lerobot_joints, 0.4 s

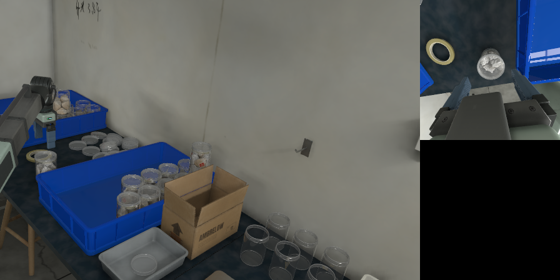R joints -47 102 95 139 0 -102 47, 541 523 180, 0 0 -100, 0 -100 0, 94. Camera -34 -773 852, 70 58 -41, 68 -72 14
{"j1.pos": -46.8, "j2.pos": 102.4, "j3.pos": 95.1, "j4.pos": 139.1, "j5.pos": 0.0, "j6.pos": -102.4, "j7.pos": 46.8, "grip.pos": 100}

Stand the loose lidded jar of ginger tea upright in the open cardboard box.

{"j1.pos": -46.7, "j2.pos": 100.2, "j3.pos": 89.7, "j4.pos": 133.3, "j5.pos": 0.0, "j6.pos": -100.2, "j7.pos": 46.7, "grip.pos": 100}
